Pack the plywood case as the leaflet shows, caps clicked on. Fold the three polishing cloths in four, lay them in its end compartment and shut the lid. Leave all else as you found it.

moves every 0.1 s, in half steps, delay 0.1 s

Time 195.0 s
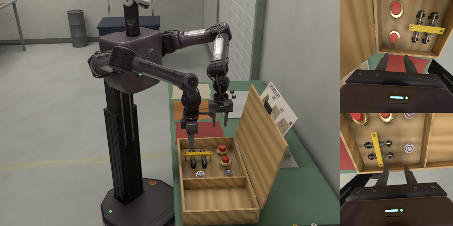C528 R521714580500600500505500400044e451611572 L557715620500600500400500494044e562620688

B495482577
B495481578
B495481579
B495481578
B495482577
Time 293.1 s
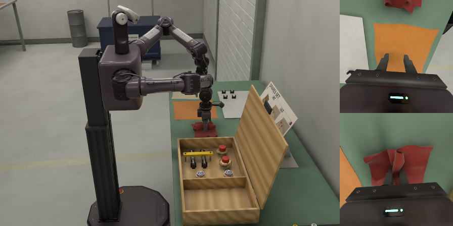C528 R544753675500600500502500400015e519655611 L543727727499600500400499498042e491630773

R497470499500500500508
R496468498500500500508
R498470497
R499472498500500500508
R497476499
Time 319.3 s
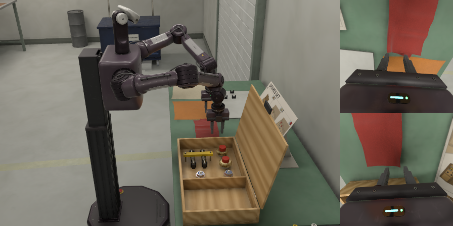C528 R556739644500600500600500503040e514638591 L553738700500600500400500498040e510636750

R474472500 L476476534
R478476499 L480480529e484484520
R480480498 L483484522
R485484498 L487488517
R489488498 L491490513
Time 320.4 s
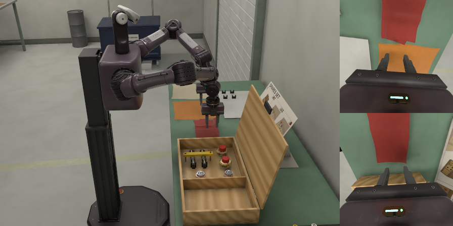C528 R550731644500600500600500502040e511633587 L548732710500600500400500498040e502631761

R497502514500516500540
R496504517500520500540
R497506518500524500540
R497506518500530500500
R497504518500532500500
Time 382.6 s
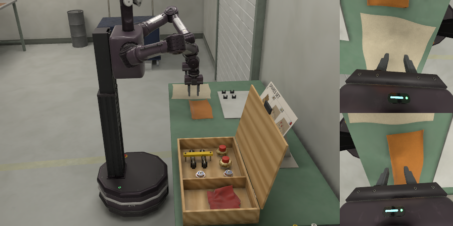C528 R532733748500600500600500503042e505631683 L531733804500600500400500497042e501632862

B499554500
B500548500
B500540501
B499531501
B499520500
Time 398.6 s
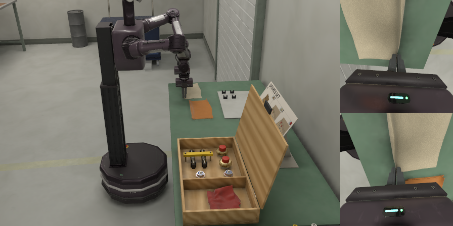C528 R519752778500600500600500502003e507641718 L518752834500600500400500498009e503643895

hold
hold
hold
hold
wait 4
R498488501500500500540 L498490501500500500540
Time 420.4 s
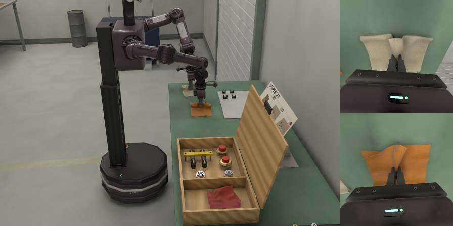C528 R543750738500600501502501400005e491648694 L532750808500600500498500600004e510635865

R498474501 L498474501
R498478501 L498478501
R498482501 L498482501
R498486501 L498486501
R498490504 L498490501
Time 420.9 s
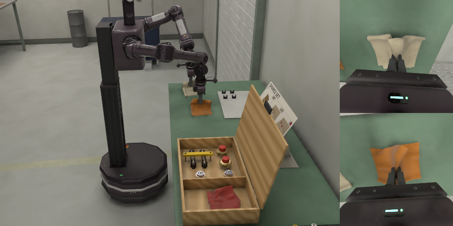C528 R542743737500600500502500400004e490645694 L532743808500600500498500600004e508632866

R498494504
hold
hold
R498498501 L497498502
R498490501 L497492502
R498482501 L499484503
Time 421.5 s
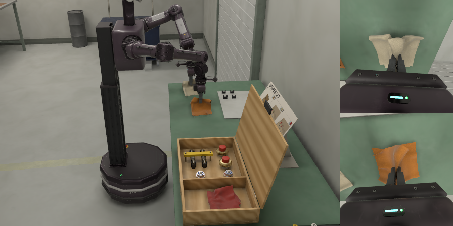C528 R543742738500600500502500400004e490645694 L532742808500600500498500600004e508631866

R497472502 L499474503
R497462502 L497466502
R498452501 L497458502
R498448501e499478506 L497454502
R496446505e497472507 L498450504
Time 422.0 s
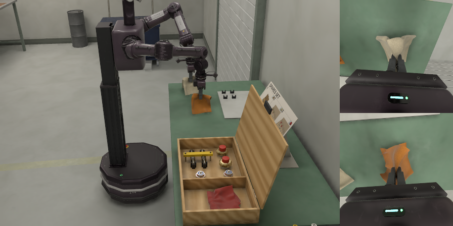C528 R543734738500600500502500400004e488642693 L532734808500600500498500600004e506627868

R496446509e499468510 L499450506
R498454515497492499500e501464513 L498456508500498500500
R497466521496482498500e505472516 L500464512499494498500
R495476522496478498500e507482515 L502474515499486498500e490486514
R496482524498474497500e507480515 L501480516498478497500
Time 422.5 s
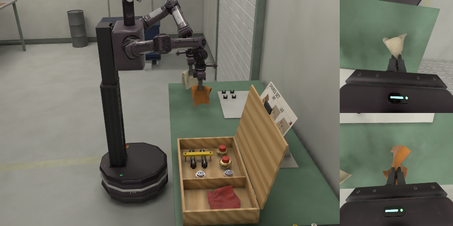C528 R542721740501600498509498400004e487634695 L532722809501600500496500600004e502620872

R497486521497472495500e505472518 L501484516497474495500
R496488519495474496500e506476517 L501486516495474496500
R497486521495474496500e507484515 L501488516495474496500
R497488521495472496500 L503490517495474496500
R496490517495474496500 L503490517497474495500
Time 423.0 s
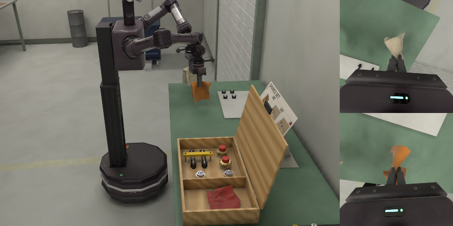C528 R542717746505600496534494406004e488628698 L533718813505600497472504596004e500619879

R496490517497474495500 L501490516498474497500
R496490517497474495500 L500490514495472496500
R496490517497474495500 L500490514495472496500
R497490518495474496500 L502490515497474495500
R497490518496474498500 L502490515497474495500
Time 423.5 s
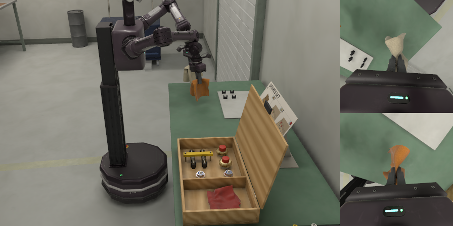C528 R541715750511599494556489418004e488626700 L534715817509599495449509585004e498620885

R496490517496474498500 L501490513495474496500
R496490517497474495500e502488511 L501490513495474496500
R496490517497474495500 L500492514497472495500
R496490517495476496500 L500490514497472495500
R496490517495476496500 L501490513495474496500
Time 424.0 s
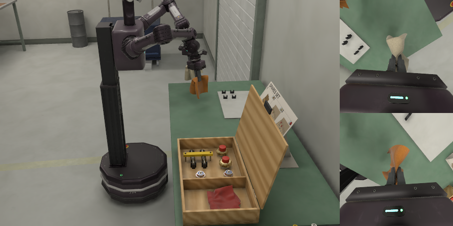C528 R541713755516598494574484435004e488623702 L535713821515599494429515569004e497620890

R498490515498474497500 L502490515496474498500e494496509
R498490515498474497500 L502490515498474497500
R496490517497476495500 L501490513497474495500
R496490517495476496500 L501490513495472496500
R497490518495474496500 L501490516495472496500
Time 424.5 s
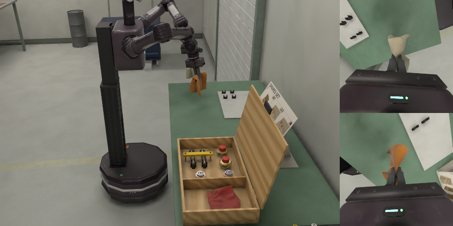C528 R541710759521598495587479455004e488621703 L536711825520598495414520548004e495620893

R496490519497474495500 L502490518497474495500
R495490518498476497500 L502488515497474495500
R497488518496476498500e500488512 L501488516497474495500
R497488521495476496500e501486513 L502488518497474495500
R495488522497476495500e502490511 L502488518495474496500
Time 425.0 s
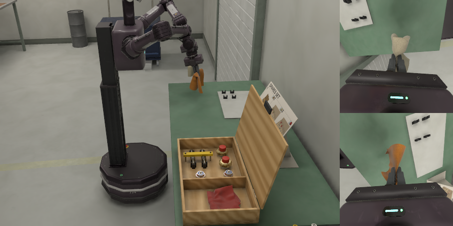C528 R540708764525597497594475479004e488619704 L537708829526597498406526523004e493620897

R497488521498478497500 L502488518496476498500
R496490519498482497500 L501488516498480497500
R496490517498484497500 L500490514498484497500
R496490512499488498500 L500492512499488498500e492490503
R496494509499492498500 L499492510499492498500e491486496
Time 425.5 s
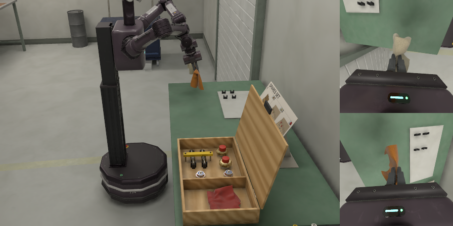C528 R540705769529596500596471498004e488616706 L538705834529596500404529502004e491620900

R496496505 Le494492499
R497498502
hold
hold
hold
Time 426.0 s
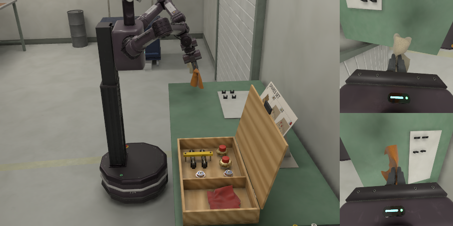C528 R539704771530595500595470502004e488616707 L538704835530596501405530498004e489618900

hold
hold
hold
L497500499
hold
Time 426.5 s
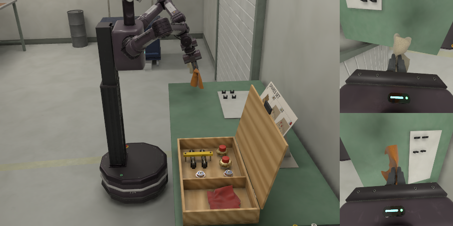C528 R539704771530595500595470502004e488616707 L538704835530596501404530498004e489618900

hold
hold
hold
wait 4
B500499500
B500496500
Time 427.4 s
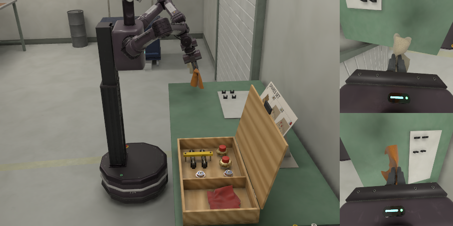C528 R539704771530595500595470502004e488616707 L538704835530596501404530498004e489618899

B500491500
B500487500
B500483500
B500479500
B500475500
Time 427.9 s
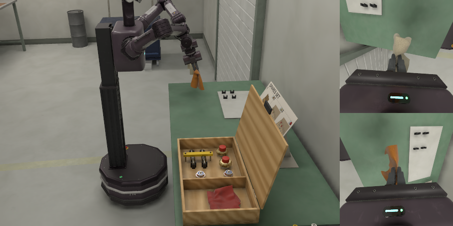C528 R540704764530595500595470502004e488616701 L538704828530596501404530498004e489618894

B500472500
B500468500
B500464499
L498498497 B500461499
B499458500
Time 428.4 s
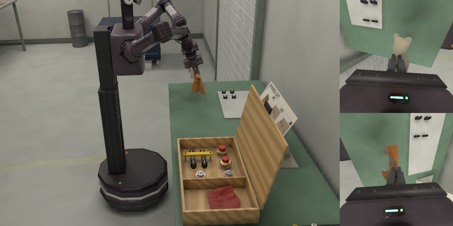C528 R540704746530595500595470502004e488616685 L538704811530596501404530499004e490618877

B499455500
B500451500
B500448499
B500446499
B500444500
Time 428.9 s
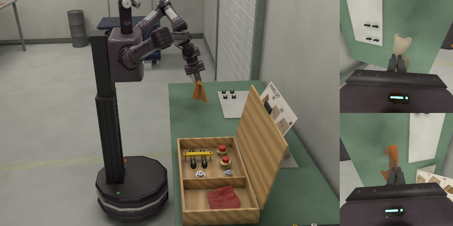C528 R540704719530595500595470501004e488616658 L539704783530596501404530499004e490618851

B500441500
B499439500
B499438499
B500436499
B500435499
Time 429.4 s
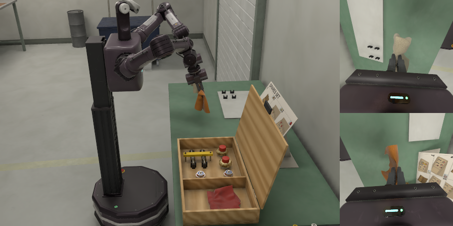C528 R540704685530595500595470501004e488616625 L539704749530596501404530499004e491618818

B500434500
B500433500
B500432500
B499432499
B499432499
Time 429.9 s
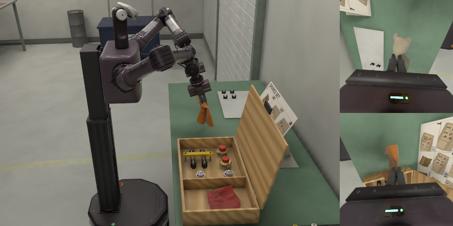C528 R541704647530595500595470501004e489616587 L540704711530596501404530499004e492618780

B500432499
B500432500
B500433500
B500434500
B500436499
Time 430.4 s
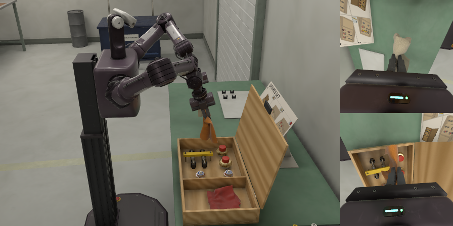C528 R542704609530595500595470501004e489616549 L541704673530596501404530499004e492618742

B499437499
B499438499
B500440500
B500442500
B500444500
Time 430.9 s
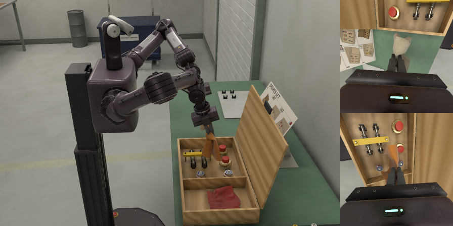C528 R542704574530595500595470501004e489616514 L541704638530595501405530499004e493618706

R498498501498500501500 B500447500
B500450499
R498498504 B500453499
B500456500
B499459500
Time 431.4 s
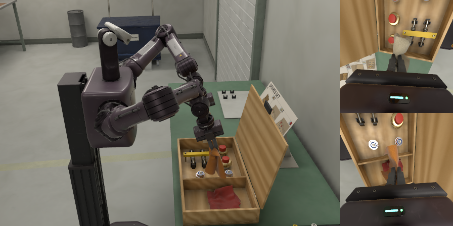C528 R542704545529596500596471501004e490616485 L541704609530596501404530500004e493618677

B499462500
B500466500
B500469500
B500473499
B500477500
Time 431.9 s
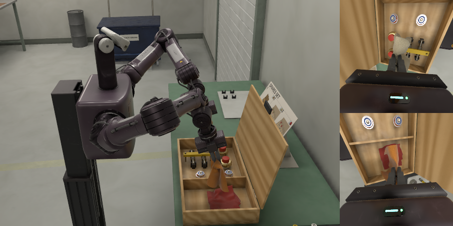C528 R542704525529596500596471501004e490616464 L541704589530596501404530500004e493618656

B500481500
B500485500
B500489500
B500493500
hold
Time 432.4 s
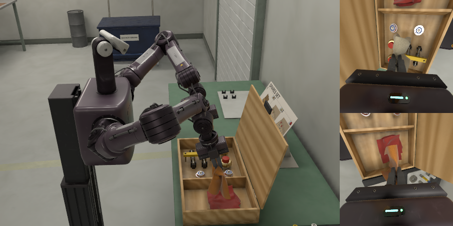C528 R542704516529596500596471501004e490616454 L541704581530596501404530500004e493618646

hold
hold
hold
hold
hold
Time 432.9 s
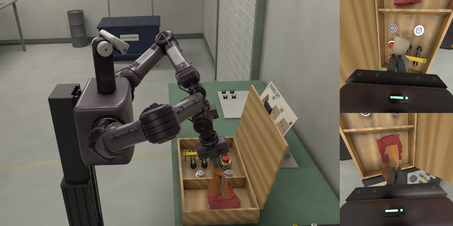C528 R542704517529596499596471501004e490616454 L541704581530596500404530500004e493618646

hold
hold
hold
hold
hold
R501504502501500497500
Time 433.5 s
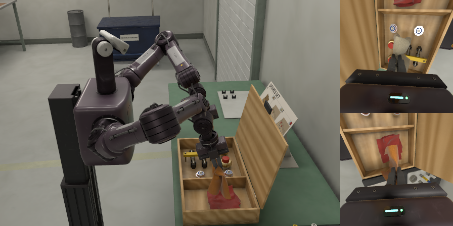C528 R542704516529596499596471501004e490616454 L541704581530596500404530500004e493618646

R507510503500500496500
R512516504499500491500
R518520505499498484500
R521524508501498478500
R523530507501500476500
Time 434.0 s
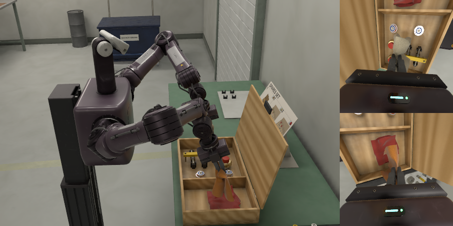C528 R546709517538592499592462501004e492617454 L541704581530596500404530500004e493618646

R518534505501500483500
R512538504501498490500
R509540504499498491500
R506540501500500493500
R500540500501500494500
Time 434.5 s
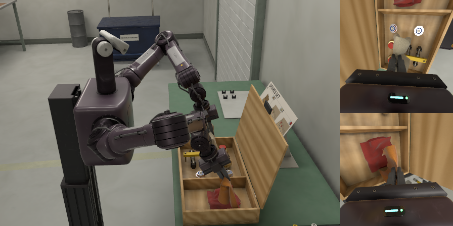C528 R551720519550587500587450502004e497623456 L541704580530596500404530500004e493618646

R494540499500500496500e518534498
R483536499e516536495
R474532500e512524500
R466526498
R460520500501500502500
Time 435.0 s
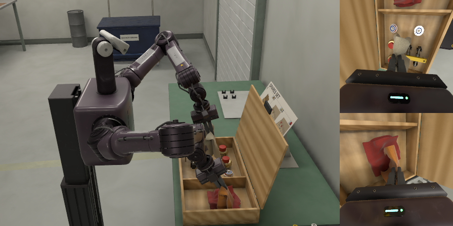C528 R547730518552585500585448502004e501630456 L541704580530596500404530500004e493618646

R458512501500500504500
R461508501499500506500
R465508501500500504500
R471506499500500504500
R478504499
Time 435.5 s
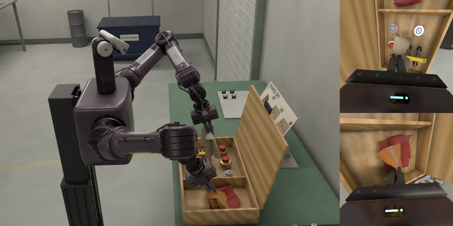C528 R537733518549587500587451501004e501632456 L541704581530596500404530500004e493618646

R486502500
R491500501
hold
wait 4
R499500498
hold
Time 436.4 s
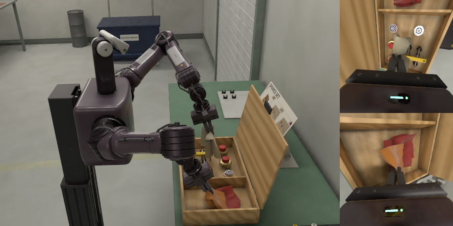C528 R535734518548588500588452502004e501632456 L541704581530596500404530500004e493618646

hold
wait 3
R496500500
R493502500
R488504500499500503500
R488506500
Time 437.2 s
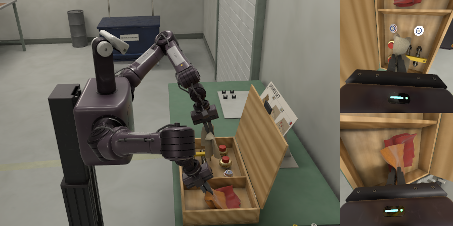C528 R534735518548588500588452502004e501633456 L541704581530596500404530500004e493618646

R488506500499500503500
R488506500499500503500
R488506500499500503500e502516492
R488506500500500504500e500520488
R489506498e499516491
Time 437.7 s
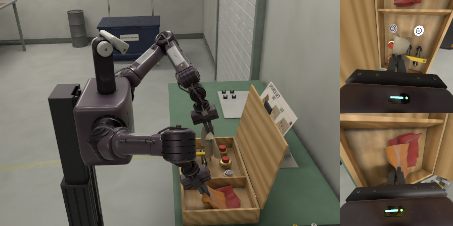C528 R531737518545590500590456502004e502635456 L541704581530596500404530500004e493618646

R490506499501500502500
R488506500499500503500
R488506500499500503500
R489508502499500503500
R490508499500500504500
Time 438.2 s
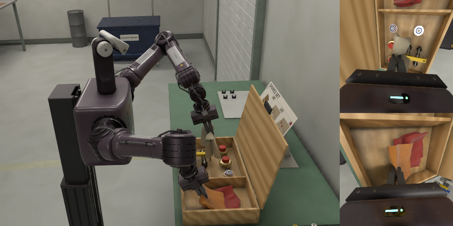C528 R529739518542591500591458502004e502637455 L541704581530596500404530500004e493618646

R490508499
R490508499501500502500
R491508501499500503500
R491508501500500504500
R491508501500500504500
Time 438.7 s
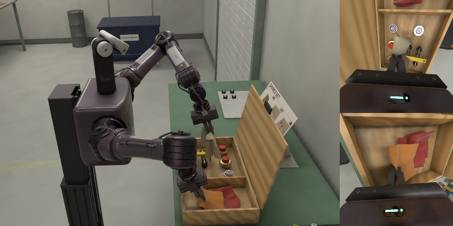C528 R527742518539592500592461502004e503639455 L541704580530596500404530500004e493618646

R491508501500500504500
R491508501499500506500
R492508498499500506500
R493508500500500504500
R491510501500500504500
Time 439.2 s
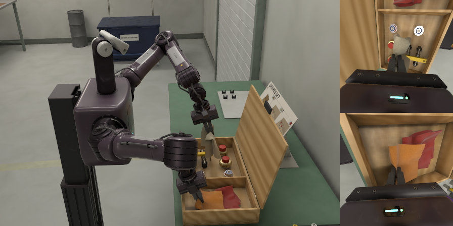C528 R525744518534594500594466502004e503640455 L541704581530596500404530500004e493618646

R493510500500500504500
R494508499500500504500
R496504500
hold
hold
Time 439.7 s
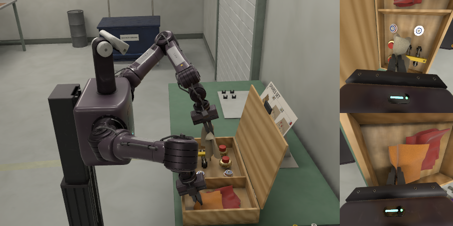C528 R524747518531595500595469501004e504642454 L541704580530596500404530500004e493618646

R497498499500500500532
hold
hold
hold
hold
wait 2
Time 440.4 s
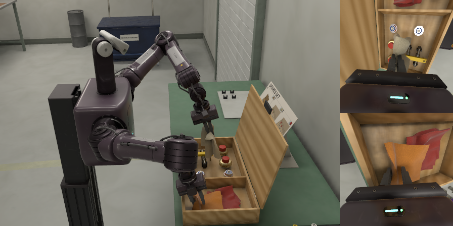C528 R524747518531595500595469501034e503642454 L541704581530596500404530500004e493618646

hold
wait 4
R497490502 L500498493
R494478502 L502498485
R493466500 L503498475501500497500
R493456500e489470498 L506496468
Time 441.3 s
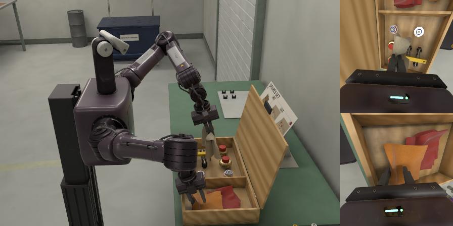C528 R523744518531595500595469501036e503640454 L542704579530596500404530500004e494618644

R491446496 L508494457500500496500
R492440491 L508494450
R497444473499500503500 L511496446500498496500
R504454457500500507500 L511496446500498496500
R507464448500500512500 L511496446500500496500e515494448
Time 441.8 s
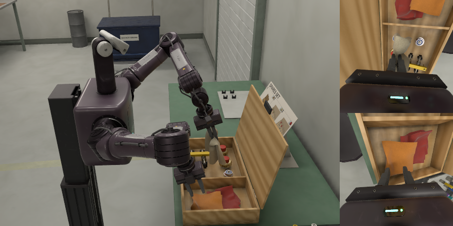C528 R522730515530595500595470501036e496632449 L545703567533594501406533499004e500617633

R509468442500500512500 L510498449500500496500
R508472441499500510500 L508498452500500496500
R506476442499500510500e451504464 L507498451500500496500
R505480440498500508500 L507500451500500496500
R505482437499500506500 L508502452500500496500
